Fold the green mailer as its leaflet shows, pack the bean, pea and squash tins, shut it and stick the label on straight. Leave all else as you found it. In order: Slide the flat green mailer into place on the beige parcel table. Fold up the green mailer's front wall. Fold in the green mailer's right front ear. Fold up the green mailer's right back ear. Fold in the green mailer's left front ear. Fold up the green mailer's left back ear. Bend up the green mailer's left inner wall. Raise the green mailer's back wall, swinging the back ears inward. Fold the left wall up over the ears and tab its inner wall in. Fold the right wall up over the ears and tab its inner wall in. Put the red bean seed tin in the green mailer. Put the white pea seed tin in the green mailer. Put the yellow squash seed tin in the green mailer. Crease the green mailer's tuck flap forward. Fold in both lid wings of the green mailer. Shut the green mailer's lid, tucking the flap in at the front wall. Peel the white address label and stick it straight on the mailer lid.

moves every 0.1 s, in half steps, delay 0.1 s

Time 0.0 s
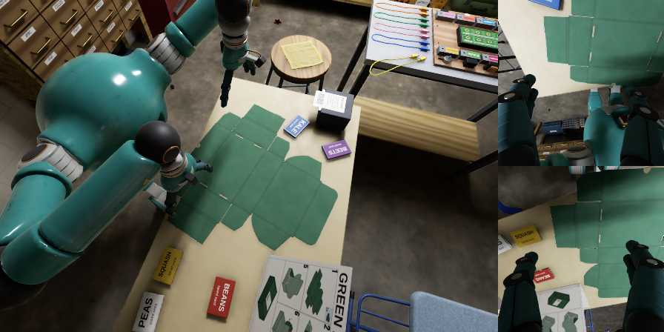C565 R460643303500600500550500586126t500425646i512574647m488574647e406598252 L490633381500600499449499414126t500575645i512426647m488426647e493600452

hold
R500494500e507510496 L500494500e507504496
R498480500e519520492 L498480500e516506491
R500464500e525516493 L500464500500500498500e522500486
R500452500500500498500e524504499 L500452500e521492482
R500446500e523496504 L498446500e520488478
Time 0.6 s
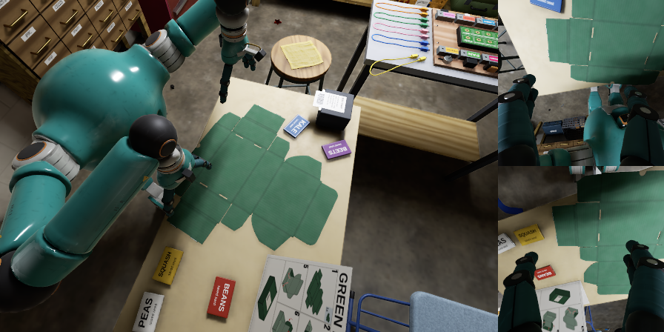C565 R460635303501600500550500586126t500425646i512574647m488574647e411601251 L489626381500600499449499414126t500575645i512426647m488426647e497600449

R498450500e520490506 L498448500e517484480
R500454500e514484507 L500454500e511478486
R500458500e514484507 L502458500e503470493
R502466500e512486508 L502464500e498464500
R502480500500500502500e507492505 L502478500e495468505
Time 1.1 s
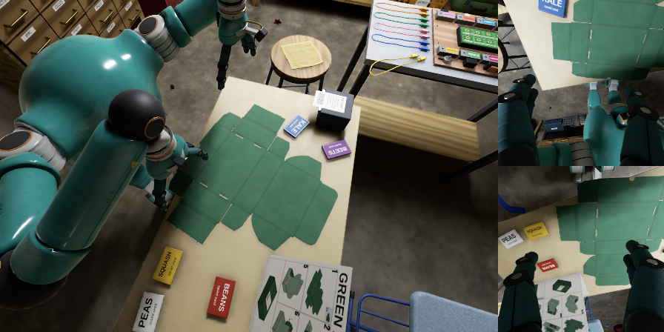C565 R460623303501600500550500586126t500425646i512574647m488574647e414597253 L489614381500600499449499414126t500575645i512426647m488426647e499592446

R502496500e507502503 L502496498500500502500
R500504498 L502504498
R500502500
hold
hold
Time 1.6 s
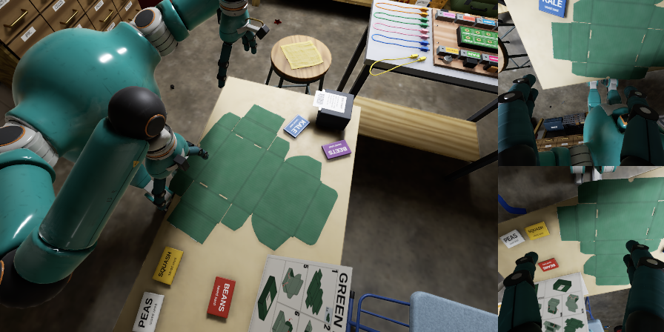C565 R460623303500600500550500586126t500425646i512574647m488574647e415598253 L490613381499600499449499414126t500575645i512426647m488426647e498591446

B499499501
B496496505
B491490513
L496498501 B485483522
B479476529
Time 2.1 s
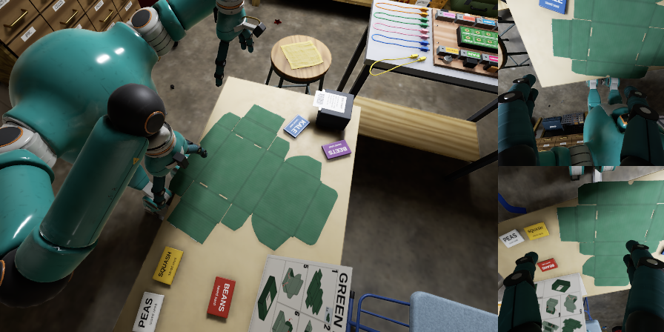C565 R458623305500600500547500588126t500425646i512574647m488574647e415598253 L485614383499600499452499412126t500575645i512426647m488426647e491591449

B474471535
B471467540
B470465543
B469464544
B470464544
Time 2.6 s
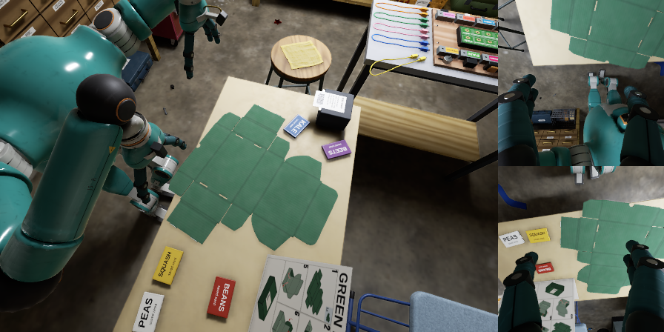C565 R446622309500600500534500594126t500425646i512574647m488574647e411598251 L461613390500600499466499406126t500575645i512426647m488426647e457591457

B471466542
B473469538
B477474533
B482479526
B487485519
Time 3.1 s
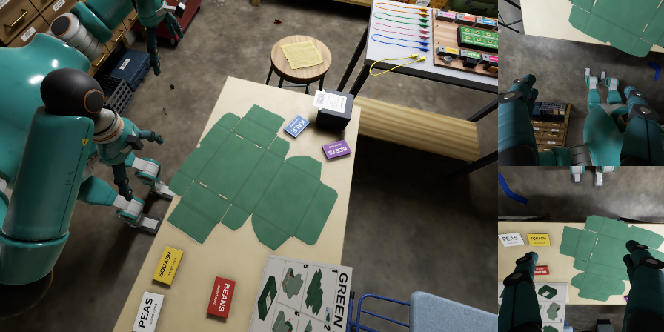C565 R435622311500600500521500598126t500425646i512574647m488574647e408598249 L438613394500600499479499402126t500575645i512426647m488426647e427591459

B492492510
hold
hold
hold
hold
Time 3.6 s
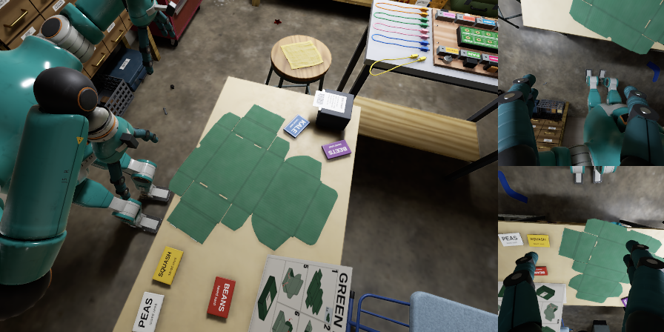C565 R434623311500600500519500598126t500425646i512574647m488574647e408598249 L436613394500600499480499402126t500575645i512426647m488426647e423591459

hold
hold
hold
hold
hold
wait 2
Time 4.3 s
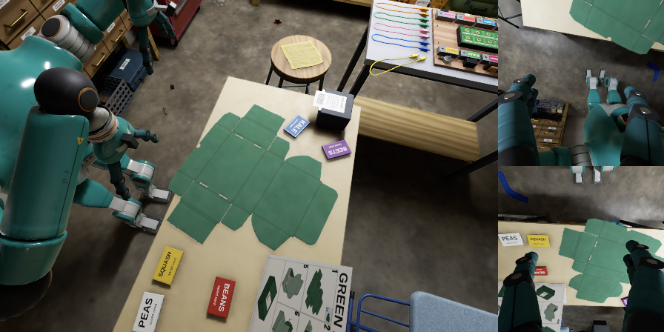C565 R433622311500600500519500598126t500425646i512574647m488574647e408598249 L436613394500600499480499402126t500575645i512426647m488426647e422591459

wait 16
R534522497495506483500t500507500i500493500m500493500e488484490 L502502498
R570544492489514463500t500512500i500488500m500488500e486480489 L505504497500502500500e498496500
R587550487487516454500t500511500i500489500m500489500e492496491 L507506495498504500500e495492503
R591544486488514449500t500509499i500490499m500490499 L509506494498504498500e493490504
R591540488489512445500t500507500i500489500m500489500 L511508492498506498500e498496500
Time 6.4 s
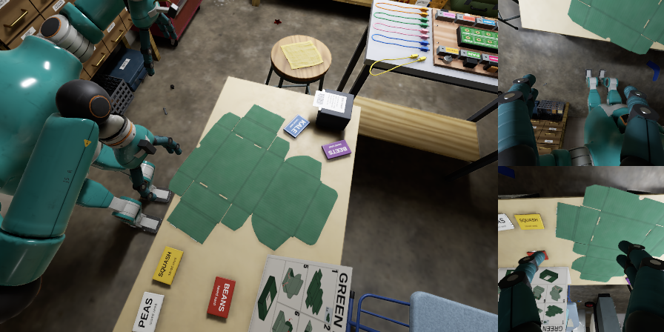C565 R451632309530595490529501596105t500438646i512560647m488560647e406597247 L437614393500600498478498402126t500575645i512426647m488426647e422589459

R590532492491510443500t500506500i500489500m500489500 L513508491498506498500e500498498
R587524495495506442500t500506500i500488500m500488500 L514510489498506498500e500496498
R581520498499502441500t500507499i500489497m500489497 L514512489498506498500e502498498
R574512502503498440500t500507500i500489493m500489493 L516510487498508498500e505500495
R568510505505496442500t500508500i500487487m500487487 L518514486498510498500
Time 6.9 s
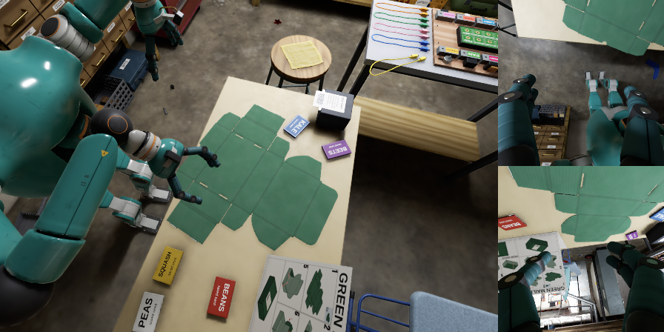C565 R474637308572568486531487594077t500448645i512542644m488542644e407604246 L441617390501600496472497404126t500575645i512426647m488426647e422589458

R560508504509492443500t500509498i500488487m500488487 L522514486495510497500
R550506504512488447500t500509494i500490491m500490491 L521516484495510497500
R539506500510486449500t500509491i500497496m500497496 L521516484495510497500
R530506496511484453500t500510487i500498498m500498498 L523518481495512497500
R522506488510482455500t500511489i500498499m500498499 L527518480495512497500
